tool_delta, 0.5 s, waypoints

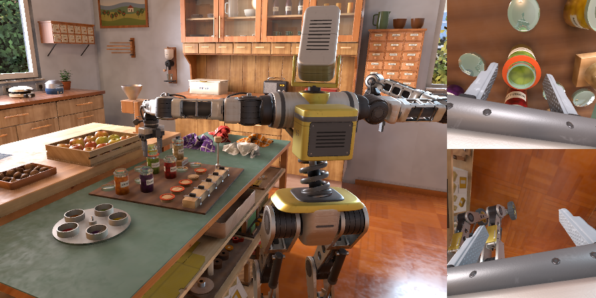R 639 327 1465, 0 100 0, 99 0 11, 110. L -319 447 1489, 0 100 0, 63 0 77, 70. Base. Camera 555, 0 28 96, 100 -1 0

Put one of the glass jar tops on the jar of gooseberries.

L513497477500505500503 B500500500
